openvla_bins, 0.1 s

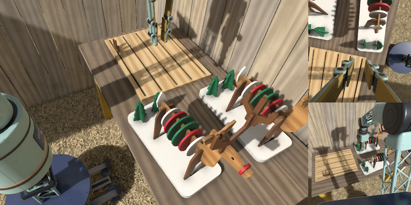R 20 -250 844, -1 66 76, -87 37 -34, 31. Base. Camera 875, 1 -65 -76

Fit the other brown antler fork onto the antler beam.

119 122 143 128 128 128 45 128 128 128
